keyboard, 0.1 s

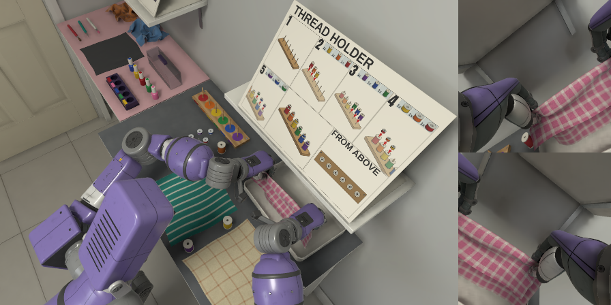R 229 931 393, 28 94 19, 77 -34 54, 1, tips 15 41 123, 21 55 125, 4 58 124, -12 53 122. L 120 931 549, 28 94 20, -77 34 -54, 0, tips 16 -40 124, 21 -55 125, 4 -56 125, -13 -51 121. Base. Camera 1081, 0 83 56, 100 0 0

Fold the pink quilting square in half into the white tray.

R> x1 L> thumb 0 -1 -1
